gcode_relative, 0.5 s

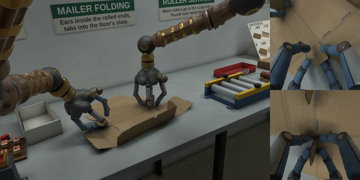R 738 -125 821, -1 0 -100, 57 82 -1, 42, tips 0 -31 179, 31 -1 179, 0 30 178, -31 0 179. L 698 143 835, 10 -58 -81, -99 -16 0, 44, tips 0 32 179, 31 0 179, 0 -32 179, -31 0 179. Base. Camera -94 362 1283, 83 -41 -38, -47 -88 -8

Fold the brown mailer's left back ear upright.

T1 G91 G1 X-0.3 Y-0.1 Z0.3 A0.0 B0.0 C0.0 S47.1
T1 M100 (index) 0.6 1.0 1.0
T1 M100 (middle) 0.0 1.1 1.1
T2 G91 G1 X4.4 Y-29.0 Z38.1 A-7.5 B-1.0 C0.0 S43.9
